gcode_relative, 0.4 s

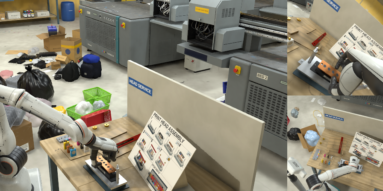R 489 -82 72, 6 2 -100, 96 28 6, 18, tips 24 39 155, 25 92 158, 9 64 89, -14 61 80, -31 59 73. Base. Camera 142 -1492 1055, 33 86 -39, 94 -35 3

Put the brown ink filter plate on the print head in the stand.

G91 G1 X-0.1 Y-0.5 Z-10.5 A0.0 B0.0 C0.0 S2.8
